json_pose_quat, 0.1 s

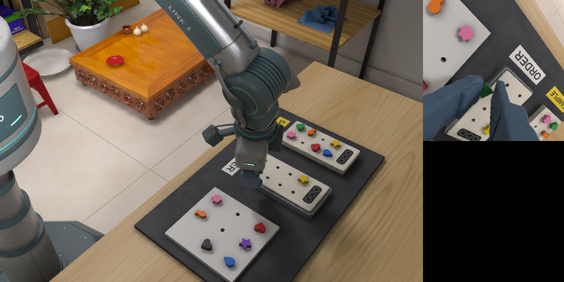R 683 136 65, -6 24 -97, -27 93 25, 16. Camera 885 -396 660, -35 64 -68, 88 48 0
{"arm": {"position": [0.683, 0.136, 0.065], "rotation": [0.014, 0.140, -0.982, -0.125], "gripper": 0.016}}

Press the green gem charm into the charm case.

{"arm": {"position": [0.680, 0.156, 0.065], "rotation": [0.034, 0.283, -0.951, -0.121], "gripper": 0.010}}
